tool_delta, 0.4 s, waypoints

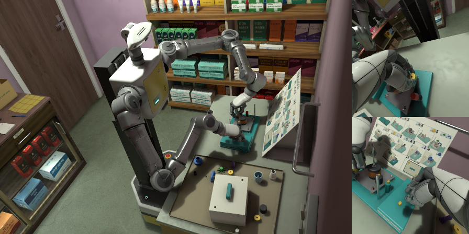R 117 1106 1059, 14 95 26, 98 -10 -19, 5, tips 17 40 134, 26 61 136, 7 61 135, -11 44 71. L 164 1118 1252, -1 100 -1, 96 1 30, 15, tips 16 -36 133, 25 -68 135, 7 -66 135, -11 -44 65. Base. Camera 1168, -12 65 75, 98 18 0

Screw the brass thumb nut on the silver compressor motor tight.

R496498513502500501509t500500500i500499499m500516508r500500500 L500499501500502569485t504462481i497520492m499518491r500499496 B500500500
